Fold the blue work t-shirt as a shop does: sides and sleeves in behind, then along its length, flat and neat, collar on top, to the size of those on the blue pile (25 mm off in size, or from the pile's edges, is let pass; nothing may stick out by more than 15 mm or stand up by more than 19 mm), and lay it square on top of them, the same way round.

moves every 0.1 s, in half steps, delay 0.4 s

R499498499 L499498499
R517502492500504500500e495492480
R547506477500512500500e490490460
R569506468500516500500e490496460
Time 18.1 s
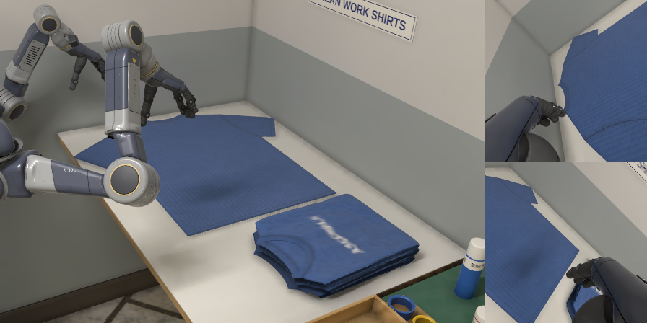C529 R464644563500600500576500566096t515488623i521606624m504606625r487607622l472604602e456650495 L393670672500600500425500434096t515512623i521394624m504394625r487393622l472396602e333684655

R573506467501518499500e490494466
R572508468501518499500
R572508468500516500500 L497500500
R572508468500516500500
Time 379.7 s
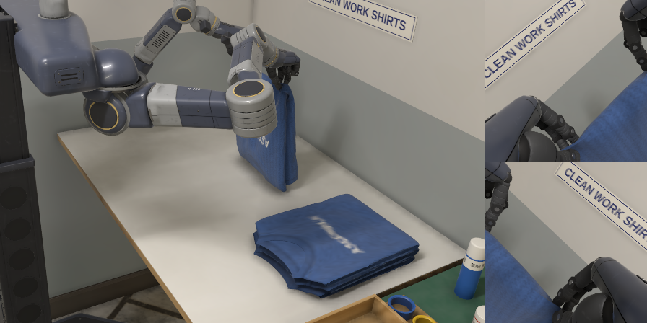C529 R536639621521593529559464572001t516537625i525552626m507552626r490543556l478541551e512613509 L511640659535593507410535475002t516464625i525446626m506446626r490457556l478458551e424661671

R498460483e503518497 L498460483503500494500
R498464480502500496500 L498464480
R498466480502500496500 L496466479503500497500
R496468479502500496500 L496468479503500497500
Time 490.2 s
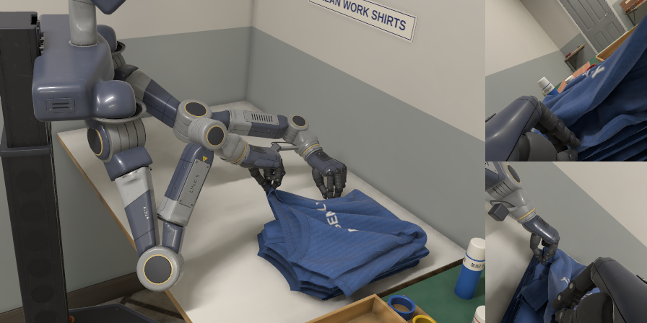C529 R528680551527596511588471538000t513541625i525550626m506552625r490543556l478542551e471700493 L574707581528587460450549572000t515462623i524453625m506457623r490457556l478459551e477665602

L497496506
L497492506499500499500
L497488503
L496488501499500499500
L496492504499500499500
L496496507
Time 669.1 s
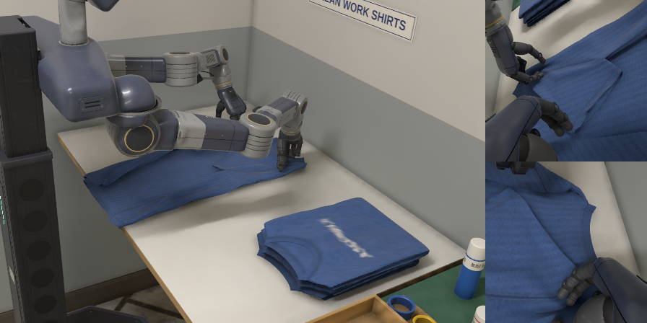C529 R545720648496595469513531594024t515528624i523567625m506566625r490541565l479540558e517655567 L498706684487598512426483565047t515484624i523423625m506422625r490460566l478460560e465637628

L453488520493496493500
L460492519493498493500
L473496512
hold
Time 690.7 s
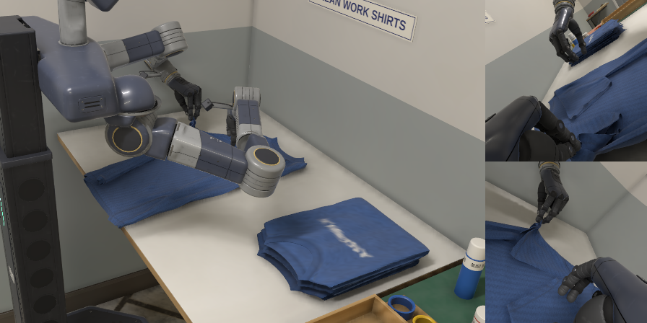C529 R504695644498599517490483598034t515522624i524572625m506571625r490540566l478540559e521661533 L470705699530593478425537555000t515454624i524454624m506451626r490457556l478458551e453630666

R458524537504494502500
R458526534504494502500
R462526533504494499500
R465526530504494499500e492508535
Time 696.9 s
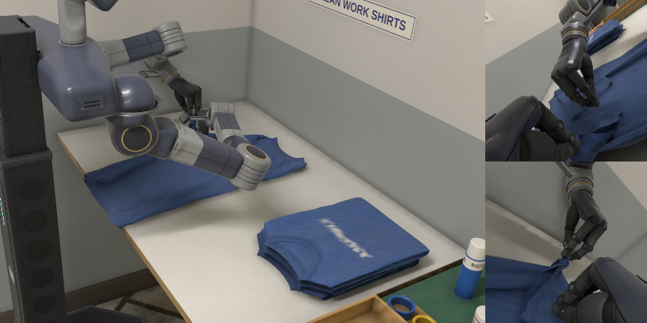C529 R482710674491594533477466591000t514546623i523546624m506545625r490541557l478541551e514673559 L470705699530593478425537555000t515454624i524454624m506451626r490457556l478458551e453630666

Rt503521490i496488495m499492495r500500498l500500498
R497500497499500499500t501509494i498495498m498499498l500500499
R494502497496500498500t499489500i502511501m498512501r500498503l501499504
R493504498492500497500t500473501i502519501m500525503r500498504l500499503
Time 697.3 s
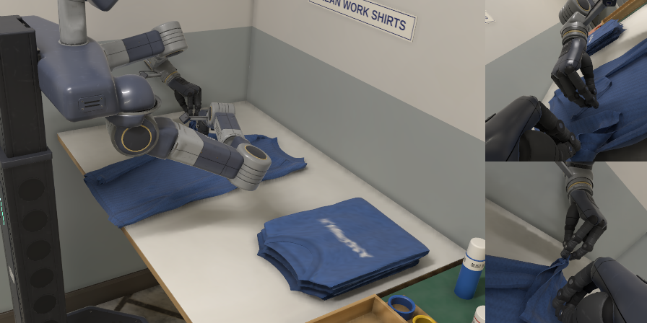C529 R482710674491594533477466591000t516546623i525551625m506548624r490541561l479540556e514673559 L470705699530593478425537555000t515454624i524454624m506451626r490457556l478458551e453630666

R494504500490500498500t500471502i502518501m499522503r500499506
R494504500490500498500i500514499m500516501r500501504l500500502
R494504497489500497500t499491501i499507499r500501503
R493506498487500495500t500498501i498503499m501503500
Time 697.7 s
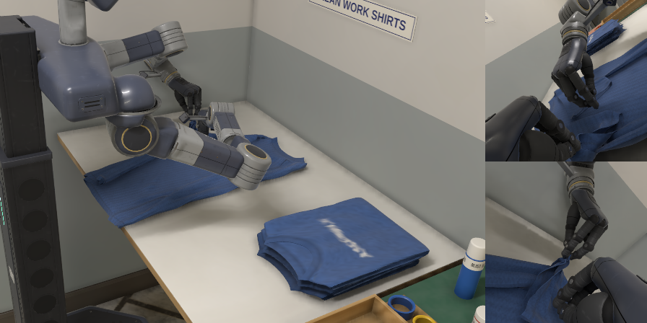C529 R482711674492595532477467592000t516548621i524554626m505549623r490541560l479540555e515672559 L470705699530593478425537555000t515454624i524454624m506451626r490457556l478458551e453630666

R494508500486500497500t500500501l500500502
R496508501486500497500
R496508501486500497500
R496506501489500497500t500501500i500499500m501499499
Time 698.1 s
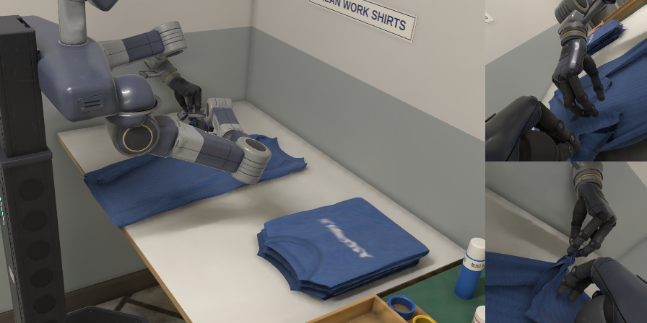C529 R481712673494597524477476594039t516520623i525573626m505573626r490540566l479539558e514670563 L470705699530593478425537555000t515454624i524454624m506451626r490457556l478458551e453630666

R496506501489500497500
R494510500486500497500
R496510501489500497500
R497510503492500497500
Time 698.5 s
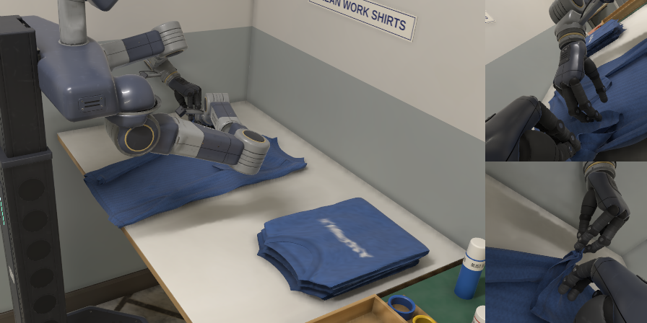C529 R480714674496599513476486596039t515520624i524574626m505574626r490540566l478539560e514666568 L470705699530593478425537555000t515454624i524454624m506451626r490457556l478458551e453630666

R497514500493500498500
R499516499e495500510
R497518497e497502506
R499510499
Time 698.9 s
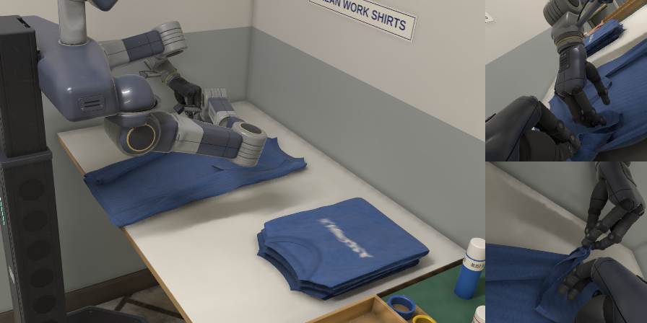C529 R479716674499600504476496597038t516520624i524573626m506573625r490540566l478539560e512664573 L470705699530593478425537555000t515454624i524454624m506451626r490457556l478458551e453630666

hold
hold
hold
R499500499499500499500t499503500i500496499m500497500
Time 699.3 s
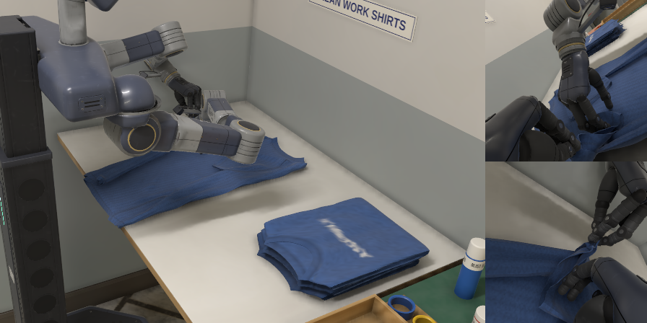C529 R479720674499600501476499597038t516520624i524573626m506573625r490540566l478539560e511664575 L470705699530593478425537555000t515454624i524454624m506451626r490457556l478458551e453630666

R499500501t499504500i500494500m500496500
R497500503t500504500m500496500
R499498501t500504500i500496500m500496500
R499498501t500504500i500494500m500496500
R499500501i500494500m500496500
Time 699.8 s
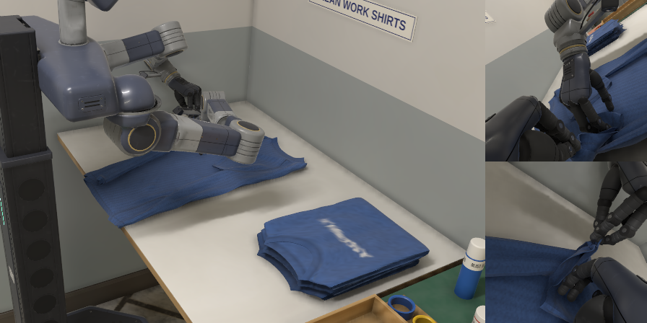C529 R479721675500600501476499597035t515522624i524571625m506571625r490540566l478539560e511664575 L470705699530593478425537555000t515454624i524454624m506451626r490457556l478458551e453630666

R498500504497500500500t500504500i500495500m500496500
R498500504t500504500i500494499m500496500
R497500503t500504500i500494499m500496500
R499500501t500504500i500495500m500496500
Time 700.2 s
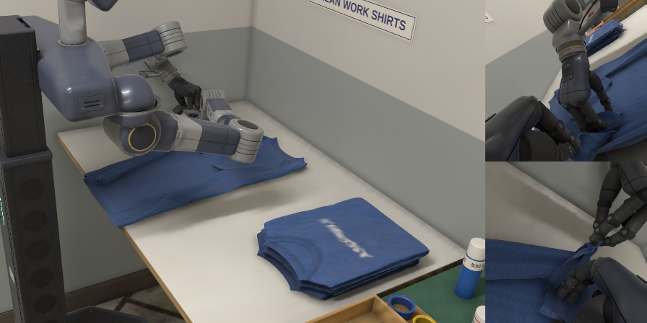C529 R479721676500600500476500597024t515526624i524565626m506566625r490540566l478539560e510664576 L470705699530593478425537555000t515454624i524454624m506451626r490457556l478458551e453630666

R499500501497500500500t500504500i499496500m500496500
R497500503t500504500i499496500m500496500
R497500503496500498500t500504500i500495500m500496501
R499500501t500504500i500495500m500496501
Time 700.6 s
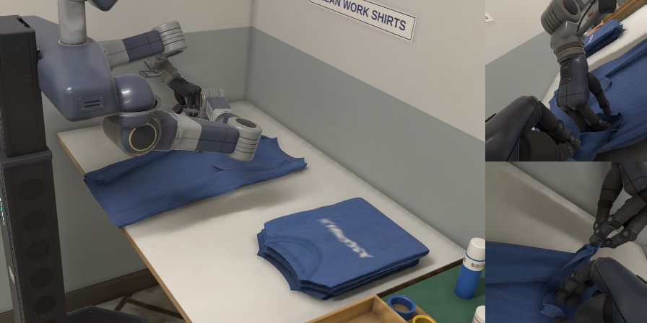C529 R478721677500600499476501597014t515531624i524559625m506561625r490540566l478539560e509664578 L470705699530593478425537555000t515454624i524454624m506451626r490457556l478458551e453630666

R500500500t500504500i500495500m500496500
Rt500505500i500494499m500495500
Rt500505500i500495499m500495500
Rt500506500m500495500
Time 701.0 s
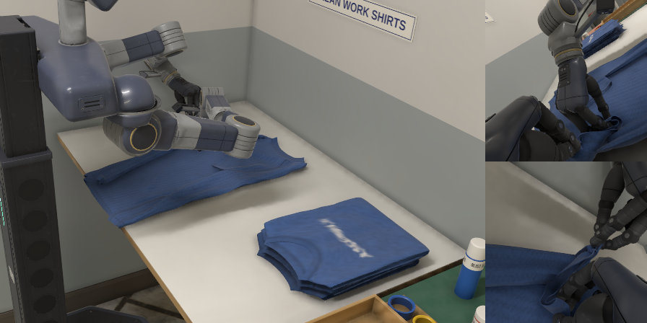C529 R478721678501600496476504597005t515535624i524554626m506556625r490540566l478539560e508663580 L470705699530593478425537555000t515454624i524454624m506451626r490457556l478458551e453630666

Rm500494500
Rt501518494i497491497m499492496r500500499l501500499
R499496496503500500500t504533485i494484493m498485491r500500497l501500497
R500492494507500502500t506544475i492479489m497480486
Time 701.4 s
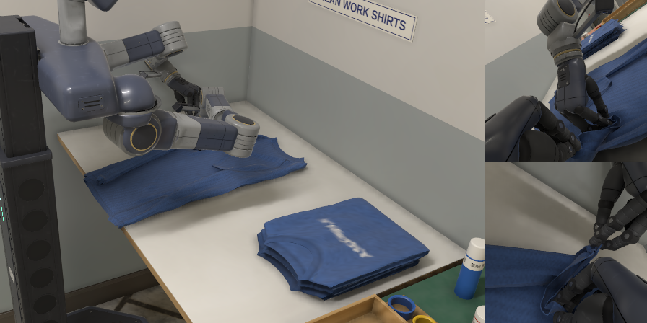C529 R478721678501600496476504597000t515537625i525550626m506552626r490540566l478539560e508663581 L470705699530593478425537555000t515454624i524454624m506451626r490457556l478458551e453630666

R502486493511500503500t505542477r500500497
R502482493514500503500r500500497l501500498
R502480493517500503500l501500498
R503480492517500503500r500500497l500500498
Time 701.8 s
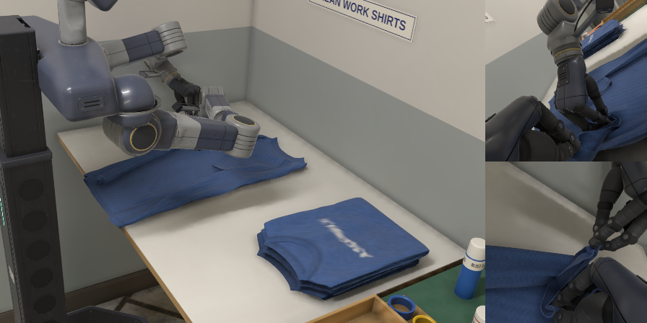C529 R478720678501600498476502597000t515539625i524549625m506550626r490540564l479539558e508663580 L470705699530593478425538555000t515454624i524454624m506451626r490457556l478458551e453630666

R505480490517500503500r500500497l500500498
R506480492518500505500l500500498
R507480490515500505500r500501497l500501498e509512469
R509482489514500503500l500501498e509506472
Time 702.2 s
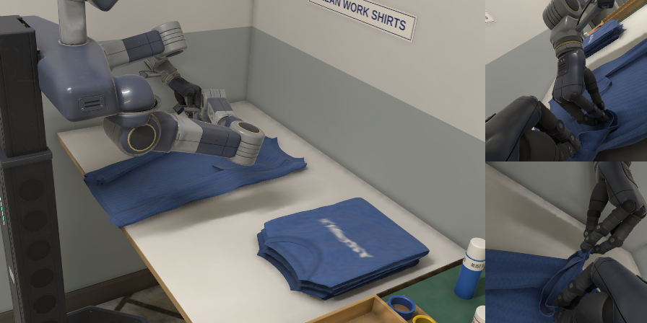C529 R479717677498600509476491597000t515539625i524549625m507550626r490540561l479539555e511665575 L470705699530593478425538555000t515454624i524454624m506451626r490457556l478458551e453630666

R507484490511500503500
R506488492511500503500r499501499l500501499
R503492494
Rr499501499l500501499
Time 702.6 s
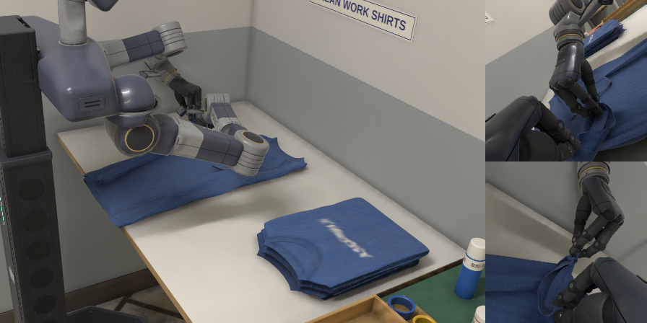C529 R480712676495598521476479595000t515539625i524549625m507550626r491541558l479540553e513668568 L470705699530593478425537555000t515454624i524454624m506451626r490457556l478458551e453630666

Rr500501499
hold
Rr500501499
R500496497 L500496497
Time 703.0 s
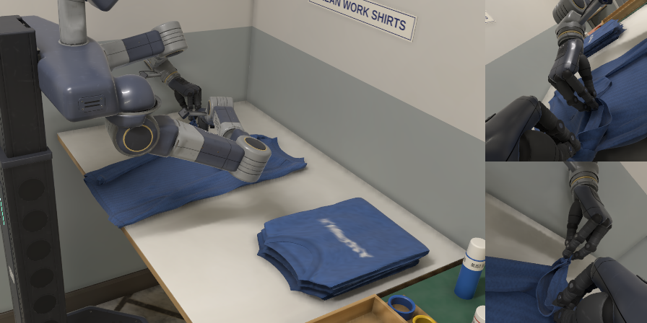C529 R481710675493596527477472593000t515539625i524548625m507550626r490542557l478541551e514670563 L470705699530593478425537555000t515454624i524454624m506451626r490457556l478458551e453630666

R503488497 L500492494
R509480497 L499488493501500501500
R511476498501498501500 L499486490
R513476496 L500486489501500501500
R514474498501498499500 L499486487501500501500
R514472498501498499500 L500484486501500501500
